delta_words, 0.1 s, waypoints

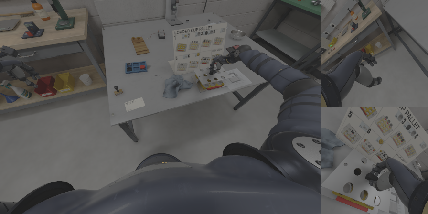R 373 519 608, 0 100 0, -26 0 97, 13, tips 15 32 124, 23 60 125, 6 61 125, -10 43 56, -22 42 51. L -599 373 368, 0 100 0, 44 0 -90, 45, tips 15 -17 124, 23 -76 125, 6 -77 126, -10 -40 66, -22 -39 59. Base. Camera 1356, 0 86 51, 100 0 0

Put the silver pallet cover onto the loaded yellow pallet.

R left 2 down 4 near 1 tipaway 0 close 13t502513496i499493497m499494498r501499501l500500500 L near 1 tipaway 0 close 1t499501500r500500499l501500499
